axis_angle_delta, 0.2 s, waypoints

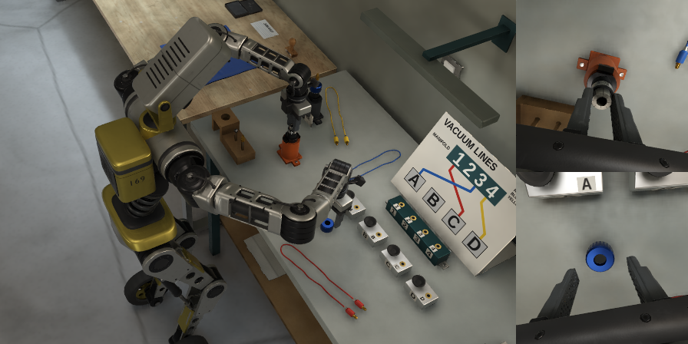R 440 -333 64, -1 0 -100, 13 -99 0, 62. L 503 -9 151, 1 0 -100, 0 -100 0, 24. Base. Camera -363 -1154 1530, 36 55 -75, 86 -50 4

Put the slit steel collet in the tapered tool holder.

right position: 0.0 0.0 0.0
left position: 0.0 0.0 -0.1; gripper: 3.9
base: 0.0 0.0 0.0
